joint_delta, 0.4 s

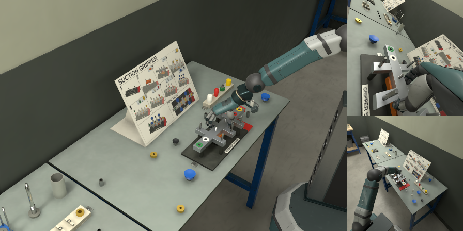R joints 69 41 89 12 -1, 313 -613 899, 0 -1 -100, 37 -93 1, 51, tips 15 12 124, 20 78 125, 6 79 125. Torso joints 593. Base. Camera 1534 -428 1906, -75 -24 -62, -34 94 5

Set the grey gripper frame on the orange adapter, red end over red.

R501501501500500530t500487500i501515500m499517500 B500500500
